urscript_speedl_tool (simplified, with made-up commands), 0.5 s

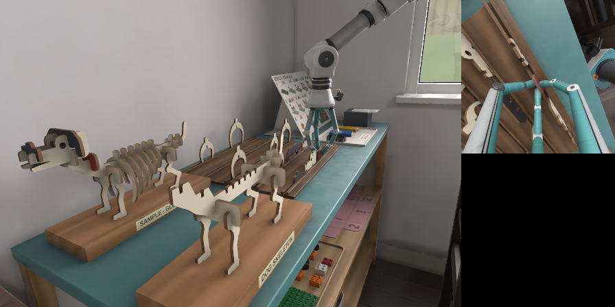R 278 303 977, 0 100 0, -3 0 -100, 7, tips 0 -11 200, 6 4 200, -10 4 199. Base. Camera 342, -1 29 96, 100 5 0

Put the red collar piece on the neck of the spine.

speedl(in_tool([-0.056, 0.053, -0.111, 0.00, 0.00, -0.14]), a=5)
rq_move(249)
set_thumb([0.000, 0.000, 0.000])
set_index([0.000, 0.000, 0.000])
set_middle([0.000, 0.000, 0.000])
set_base([0.000, 0.000, 0.000])
